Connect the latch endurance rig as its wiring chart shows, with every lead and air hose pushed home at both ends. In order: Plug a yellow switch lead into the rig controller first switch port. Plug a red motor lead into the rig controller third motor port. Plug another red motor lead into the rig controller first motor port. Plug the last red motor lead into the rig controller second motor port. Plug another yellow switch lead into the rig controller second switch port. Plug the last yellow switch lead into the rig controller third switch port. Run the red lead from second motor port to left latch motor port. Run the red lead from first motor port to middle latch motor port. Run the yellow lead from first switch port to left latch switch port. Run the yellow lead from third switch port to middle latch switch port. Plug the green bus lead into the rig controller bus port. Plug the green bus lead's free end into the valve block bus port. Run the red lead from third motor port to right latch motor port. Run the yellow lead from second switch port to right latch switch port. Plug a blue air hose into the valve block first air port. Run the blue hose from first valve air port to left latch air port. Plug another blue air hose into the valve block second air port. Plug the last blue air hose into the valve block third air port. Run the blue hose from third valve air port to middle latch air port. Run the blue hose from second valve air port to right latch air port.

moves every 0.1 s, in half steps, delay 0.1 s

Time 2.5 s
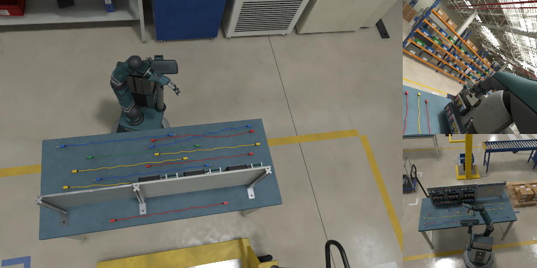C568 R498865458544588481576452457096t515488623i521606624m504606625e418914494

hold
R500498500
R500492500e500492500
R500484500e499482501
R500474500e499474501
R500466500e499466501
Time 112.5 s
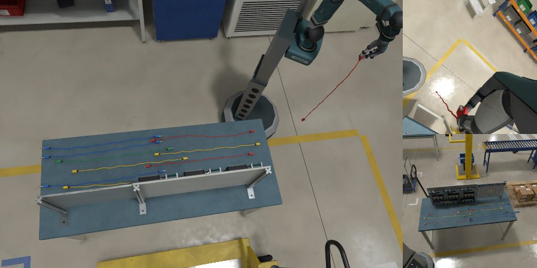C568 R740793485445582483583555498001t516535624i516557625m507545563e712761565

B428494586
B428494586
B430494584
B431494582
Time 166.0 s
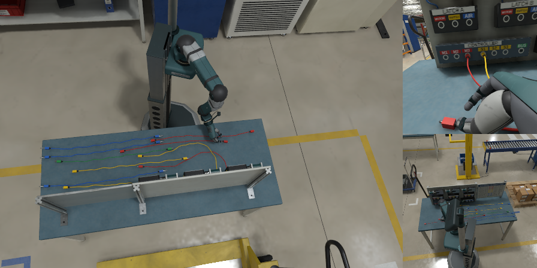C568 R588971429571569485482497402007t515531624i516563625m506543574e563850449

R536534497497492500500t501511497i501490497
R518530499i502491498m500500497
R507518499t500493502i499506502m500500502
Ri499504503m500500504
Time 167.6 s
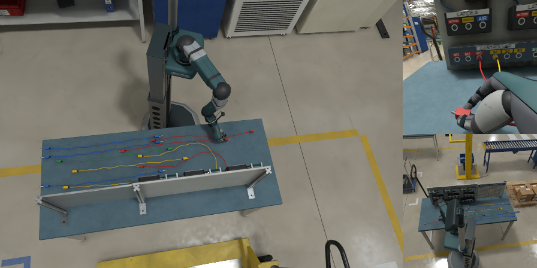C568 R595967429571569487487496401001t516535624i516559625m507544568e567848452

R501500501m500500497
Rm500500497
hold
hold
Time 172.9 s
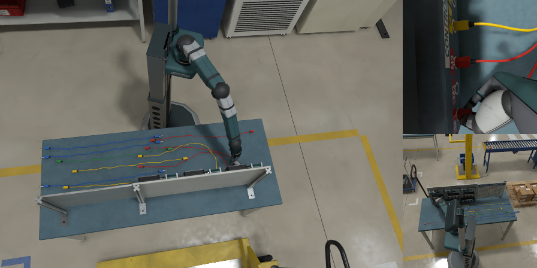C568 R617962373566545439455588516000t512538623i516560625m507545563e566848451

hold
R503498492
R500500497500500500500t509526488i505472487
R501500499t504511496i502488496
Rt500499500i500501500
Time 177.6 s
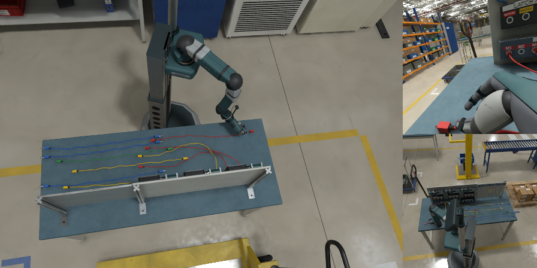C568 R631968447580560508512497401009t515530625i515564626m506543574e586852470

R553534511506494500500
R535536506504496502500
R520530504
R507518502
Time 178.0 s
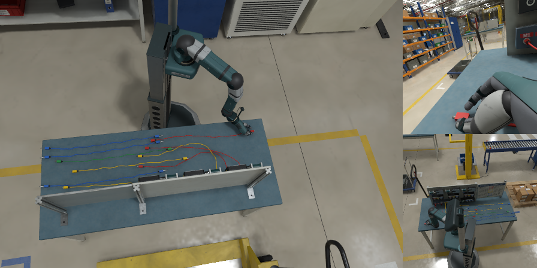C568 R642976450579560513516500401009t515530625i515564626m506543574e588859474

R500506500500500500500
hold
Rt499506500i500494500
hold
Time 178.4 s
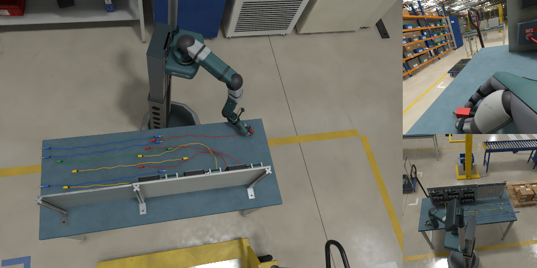C568 R643978450579560514517501401008t516530625i515564626m506543574e588861475

Rt500506500i501494500
Rt499502499i500498499
Rt500512496i502488496m500500499
Rt502521491i504479491m500500497
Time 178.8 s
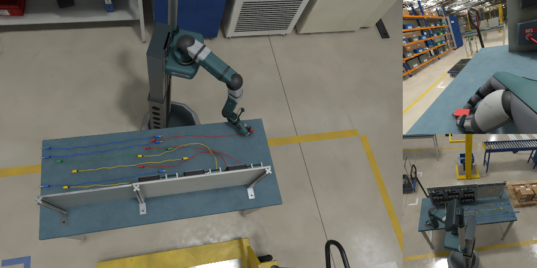C568 R643978450579560514517501401003t516534625i516560626m506543574e588861475

R500498500t501518494i503483494
R500480500t501512496i501487495m500500497
R500460500m500500497
R500448500m500500497
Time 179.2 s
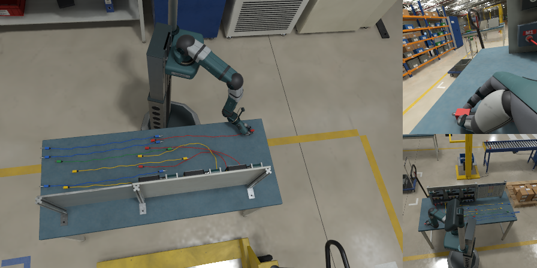C568 R643975450579560514517500401001t515535624i516559625m506543570e589859475

R500448500m500500497
R501468501t502515495i503486495m500500497
R501488501t502513496i502488496m500500497
Rm500500497
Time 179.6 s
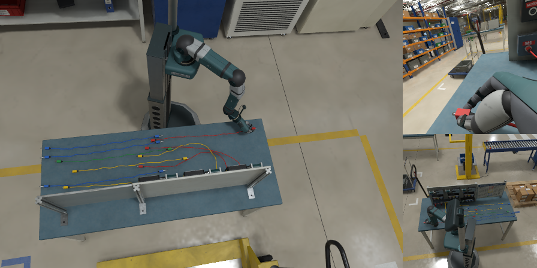C568 R643967450579560514517500401001t516535624i516558625m506543567e589850474

Rm500500497
hold
Rm500501498
hold
Ri502487495
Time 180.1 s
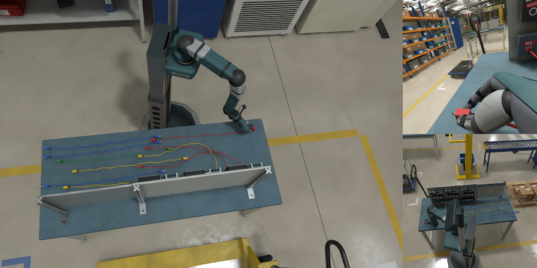C568 R643967450579560514517500401001t516535624i516559625m506544563e589850474

R489496483510510496500t502516494i503484494m500501500
R475492461523522492500
R464488446530530489500
R460486442533534486500
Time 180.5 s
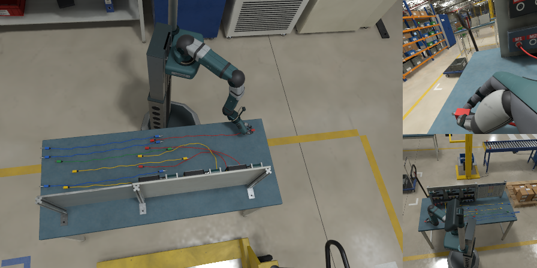C568 R640965445582556512507511401002t516535624i516558625m506545563e588848472

R460486442533536486500
R460488442533536486500t501517494
R460486439533536486500t502520493i503480492
R460484439530536486500t502518494i502482493
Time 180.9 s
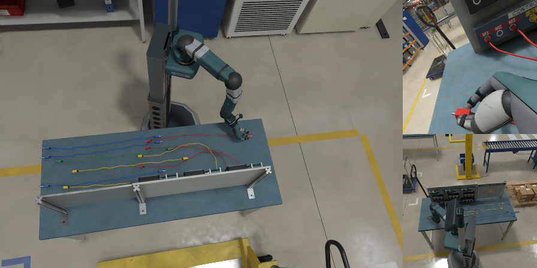C568 R632962432590544501484535408002t516535624i517558625m506545563e583844466

R459486440530536486500t502520493i502480492
R460486442529538484500t503524490i504476489
R460486442530538483500t503527488i505473487
R461484440529538484500t504530486i506470485
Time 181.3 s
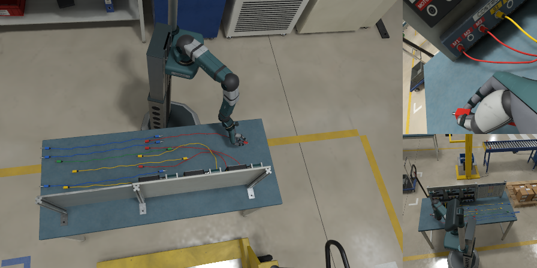C568 R624959420593535485467557425001t516536624i516558625m506545563e577840460

R460486442529538484500t504533484i507467482
R461484440528538483500
R461486440528538483500
R461486440526540481500
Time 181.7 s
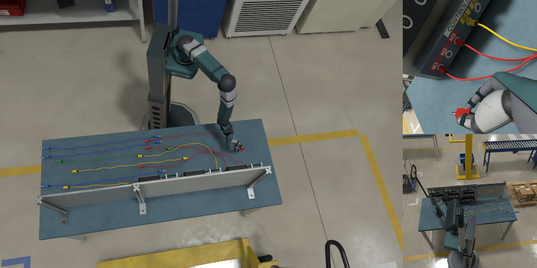C568 R616955407590528466457575450001t516536624i516558625m506545563e572835456

R461488443526540481500
R464492446525540483500
R467502446525540483500
R471514451525540483500
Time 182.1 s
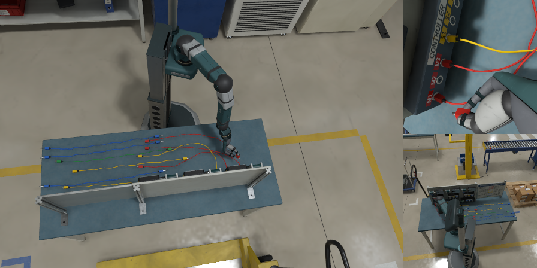C568 R608953395580525446458588478001t516536624i516558625m506545563e566831453

R479530451522534485500
R491542449516528488500
R498542448512520492500t504530486i506470484
R502528449506510497500t504532484i507467482
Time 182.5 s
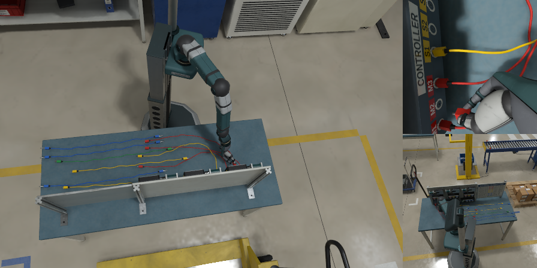C568 R604960383569525432466594500001t516536624i516558625m506545563e564837450

R503514465t504534483i507466482
R499504484i507467482
R499500496500500500500t502527488i505473487m500500499
Rt502520493i504480492
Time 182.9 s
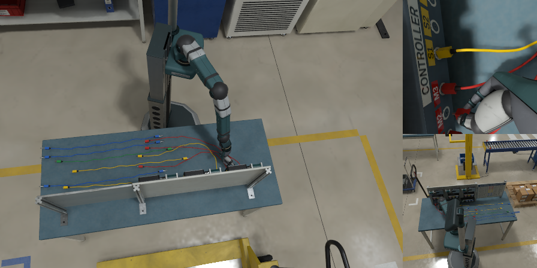C568 R605963377567526430466594503001t516536624i516558625m506545563e562843449

Rt501516495i503483494
hold
Rt502517494i500482493
hold
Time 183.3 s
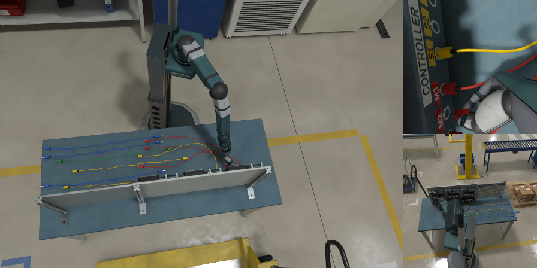C568 R605963377567526430466594503001t514535624i517558626m506545562e562843448

hold
R502498493508506500500
R505496485516512499500
R506496480514510501500t503519493i502480492m500500501
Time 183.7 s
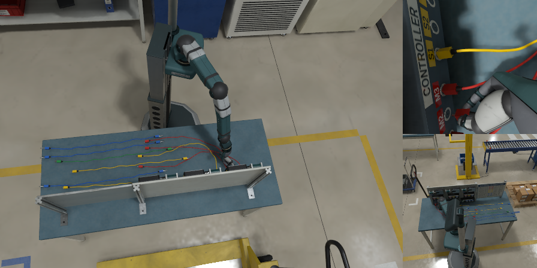C568 R605963376565529429466594507001t514535624i517559626m506545562e562843448

R506498480t502517494i501482493
R502500487
R502498493t504521492i503479491
Rt505524490i505475489
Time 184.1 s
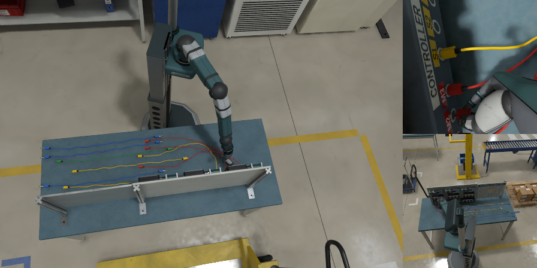C568 R605963373562533429466593513001t513536624i516559626m507545563e562844448

Rt505527489i504472487
Rt505530486i502469484
Rt506531485i506467483
Rt507534483i507465481
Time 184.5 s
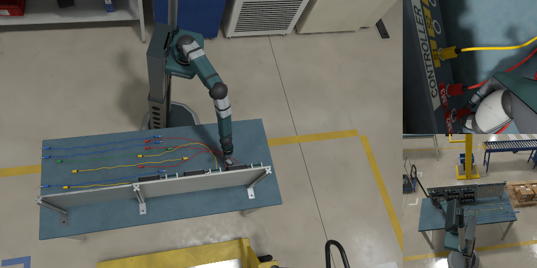C568 R605963373562533429466593513000t513537624i516559626m507545563e562844448

hold
R503496492506500503500t507534483
R505492485514500509500
R505492479512500508500
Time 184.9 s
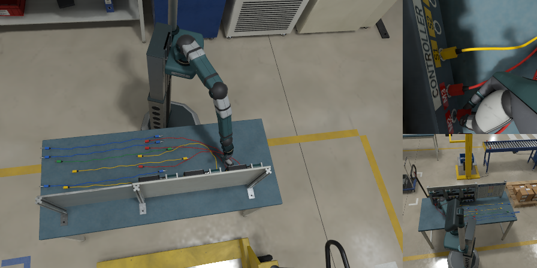C568 R605963373561536430464592516000t511537624i516559626m507545563e562843448

R508494476507500505500
R508496479
hold
hold
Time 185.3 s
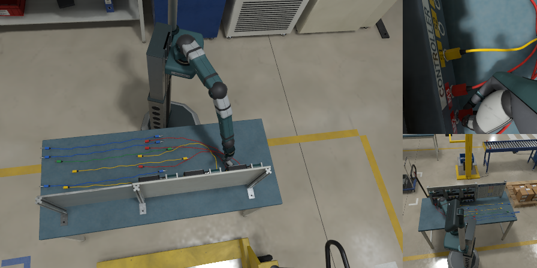C568 R605962371560542432461590522000t508539623i516559626m507545563e561844448

R511496485
hold
R512496481
R512498478
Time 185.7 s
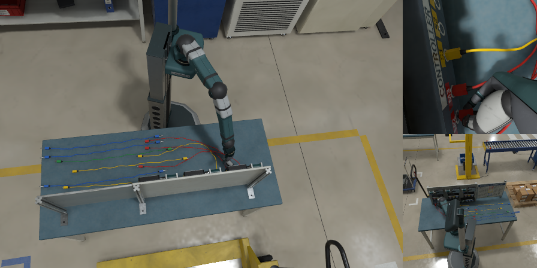C568 R605962371560542432461590522000t508539623i516559626m507545563e561844448

R511498479
hold
hold
R506498492
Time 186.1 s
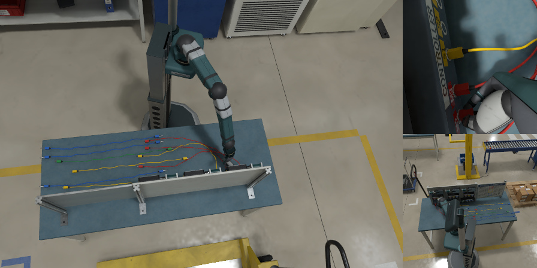C568 R605962370559543432461590522000t508539623i516559626m507545563e561844448

R501500499500500500500
R500500500t510523490i505473487m500500502
Rt508504498i501492496m500499506
Rt507491501i499505499m500497508
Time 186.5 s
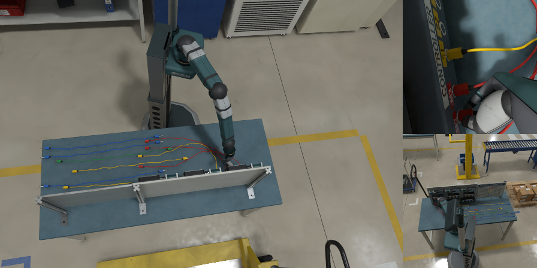C568 R605962371559543432461589523000t508538623i516559626m507545564e561844448

Rt507490502i499507500m500499508
Rt506490501i499507500
Rt505491501i499506500m500500502
Rm500500502
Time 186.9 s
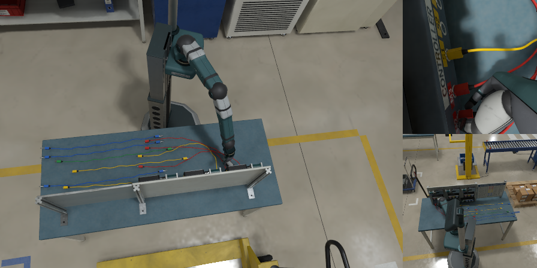C568 R605962371559543432461589522008t513531623i515565625m507543573e561844448

Rt505492502
Rt505493502i500502501
Rt506493502
hold
Ri500499500
R500496500t506493502
R487488515
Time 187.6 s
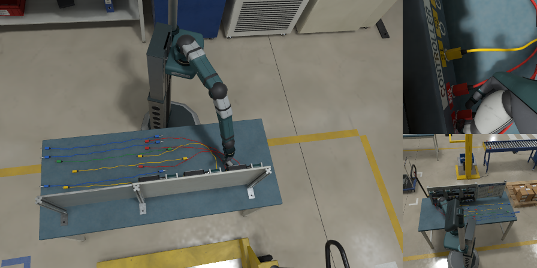C568 R605962371559543432461589522012t514529624i515568626m507543574e561844448

R472476531497500500500t503501501i500494500
R457460539494494503500t498508500
R449448533490486507500t497509499i501493500
R430456513484476515500t498508499i501493500
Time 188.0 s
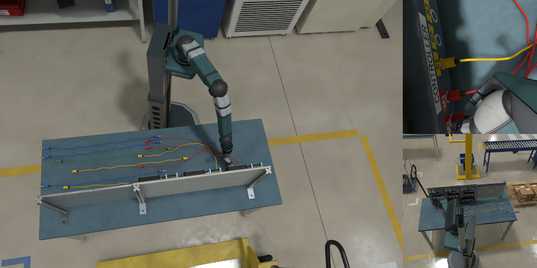C568 R600958376560542432460590520011t517527625i515563626m507543574e560834448

R410472493478470520500i501496499
R399486484475470523500t500510497i501490497m500500499
R397494483478474523500t499504500i500499500m499500500
R410500488482480522500t500506498i501493498m500500499
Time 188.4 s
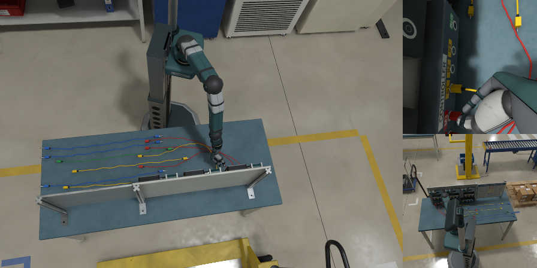C568 R583951377567541438447585498000t516536624i516555625m507543574e551825446

R428500490484484518500t501513495i502486494m500500497
R458500493491492511500t500498501i500502501m500500501
hold
hold
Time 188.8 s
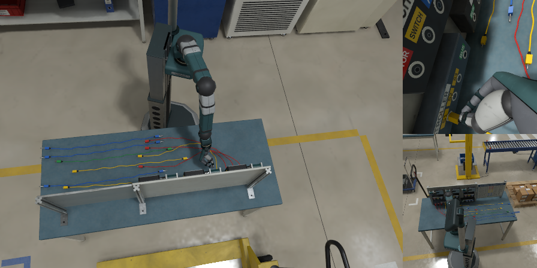C568 R568951375569543442438576482000t515540623i517552624m506543572e543825443

hold
B500500501
B500500508
B500500521
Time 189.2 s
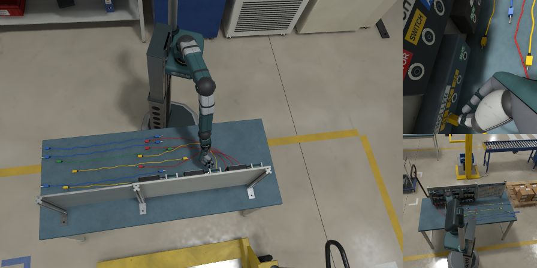C568 R568951375569543442437576482000t515537625i516555626m506543575e542825443

B500500536
R501500501 B500500550
R501500501 B500500561
R501500501 B500500569
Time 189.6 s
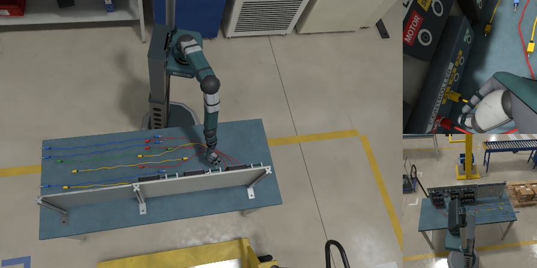C568 R582951382574543449439576476000t515537625i516555626m506543575e550825447

R501498501 B500500574
B500500575
B500500572
B500500566
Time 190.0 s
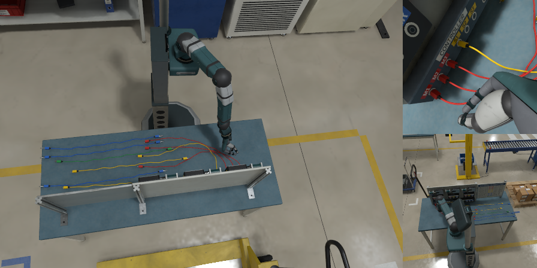C568 R610950402583543466446576464000t515537625i516555626m506543575e565825458

B500500556
B500500544
R500500500 B500500530
R499500499 B500500515
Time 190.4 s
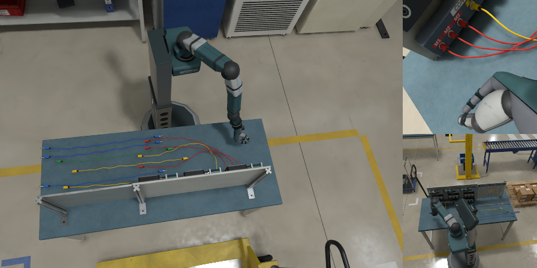C568 R629950421588543480453576456000t515537625i516555626m506543575e576825470

B497500504
R499500499 B489500500
B479500499
B468500499
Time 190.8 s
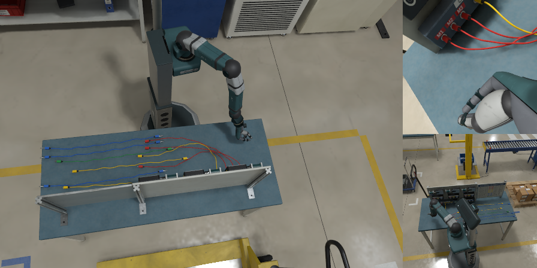C568 R631951424588544483454576454000t515537625i516555626m506543575e575825471

B459500499
B451500499
R500500500 B444500499
B438500500
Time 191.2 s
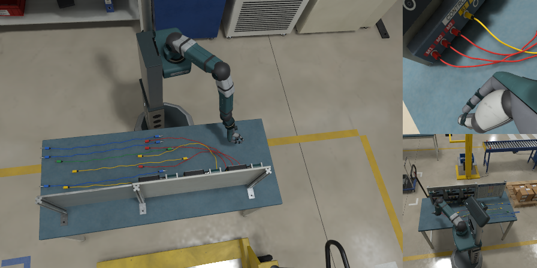C568 R615951419588543482454576454000t515537625i516555626m506543575e560825466

B433500500
B431500500
B430500500
B431500500
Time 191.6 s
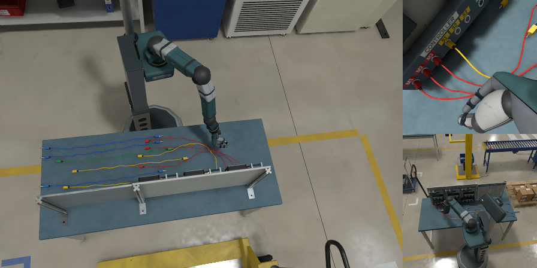C568 R588951410588543482454576454000t515537625i516555626m506543575e533825457

B433500500
B437500500
B443500500
B449500500
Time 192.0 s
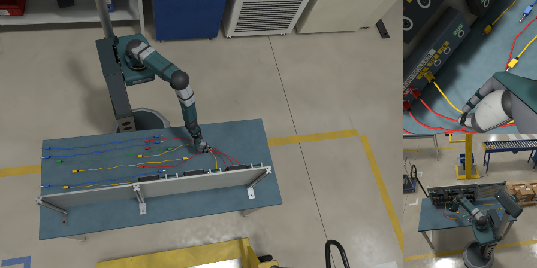C568 R561951402588543482454576454000t515537625i516555626m506543575e506825449

B456500500
B465500500
B475500499
B486500500
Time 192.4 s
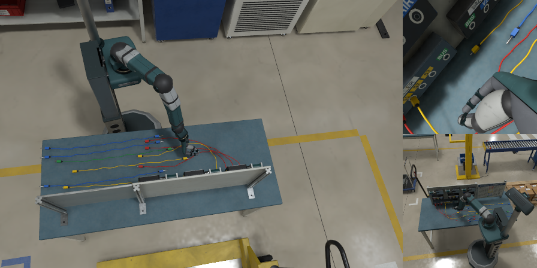C568 R543950396588543482454576454000t515537625i516555626m506543575e488825443

hold
hold
hold
hold
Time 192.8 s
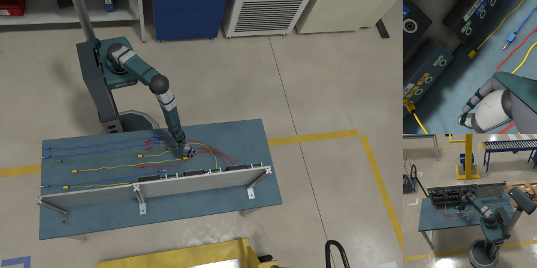C568 R540951395588543482454576454000t515537625i516555626m506543575e485825442

hold
hold
hold
R471504489487488507500
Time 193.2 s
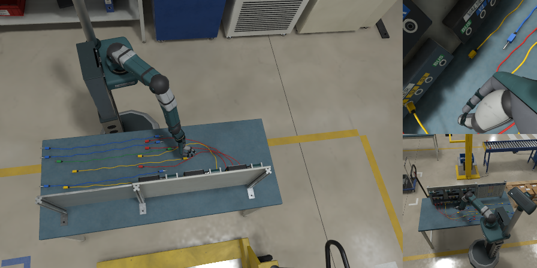C568 R540951395588543482454576454000t515537625i516555626m506543575e485825442

R442508475474478513500
R425510469468472518500
R424510467465472521500
R423510470465472521500
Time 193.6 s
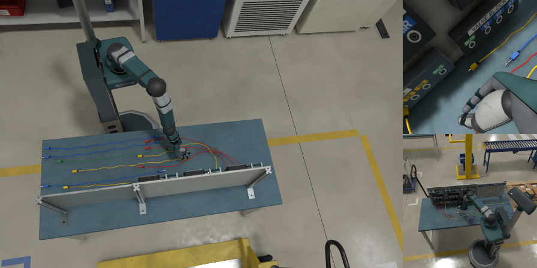C568 R530952391587548487455564438000t515537625i516555626m506543575e481826437

R425510469465474524500
R425508469466474525500
R425508469466476528500
R426510470466478528500
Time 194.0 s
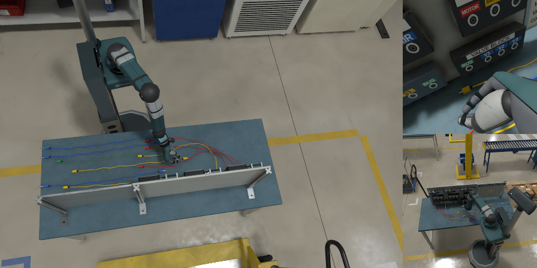C568 R514955385579560490461538416000t515537625i516555626m506543575e473828430

R428510471468478530500
R432508473470480530500
R439508475475482529500
R461506484484490518500
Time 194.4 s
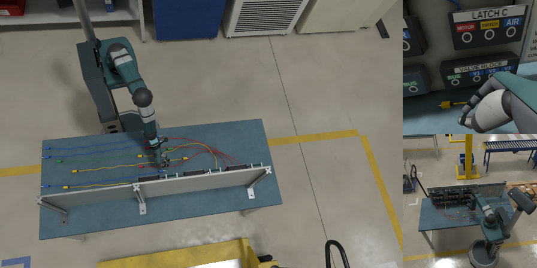C568 R499957379566574487471509405000t515537625i516555626m506543575e464830425

hold
R497500500499500501500
hold
hold
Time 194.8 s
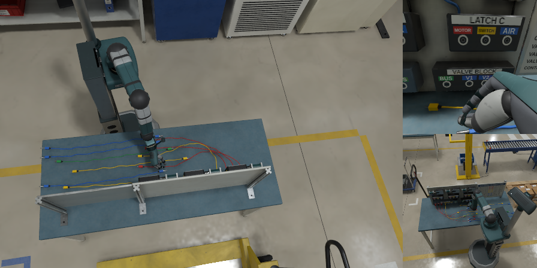C568 R493958377561578484475500403000t515537625i516555626m506543575e462832423

R510502493491486514500
R520506490485472528500
R525510488480466535500
R526510487477464534500
